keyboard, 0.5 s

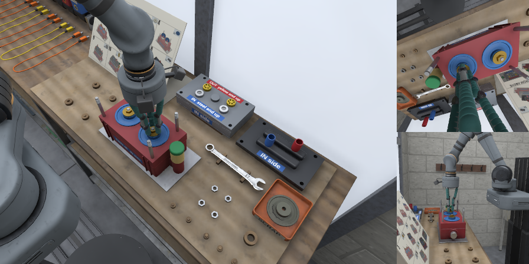R -112 570 425, 1 100 0, -95 1 32, 16. Base. Camera 1560, 2 81 59, 100 -2 0

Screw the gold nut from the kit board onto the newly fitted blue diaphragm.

> a1 r2 w1 z13
